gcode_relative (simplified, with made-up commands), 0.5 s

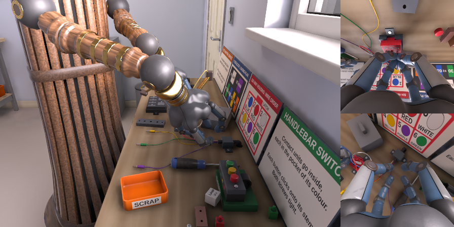R 597 209 906, -2 64 -77, 72 -52 -45, 36, tips 0 -28 178, 28 0 179, 0 28 179, -28 0 179. L 420 269 895, 37 37 -85, -92 1 -40, 5, tips 0 12 179, 14 2 180, 0 -12 179, -12 0 179. Base. Camera 1069 -254 1275, -75 51 -43, 57 82 -1

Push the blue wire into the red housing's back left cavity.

T1 G91 G1 X-0.3 Y0.3 Z0.0 A0.0 B0.0 C0.0 S36.3
T2 G91 G1 X-0.8 Y0.0 Z0.1 A0.0 B0.3 C-3.8 S0.0
T2 M100 (index) -5.0 -5.3 -2.4
T2 M100 (middle) -0.6 0.1 0.9
